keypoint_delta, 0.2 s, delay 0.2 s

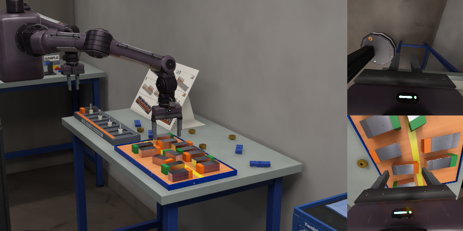R -27 690 2087, 0 100 0, -94 0 -33, 91. L -515 655 2755, 0 100 0, 87 0 49, 29. Base. Camera 744, 0 28 96, 100 0 0

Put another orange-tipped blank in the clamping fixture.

R500524500 L500500500500500500500500500 B500500500
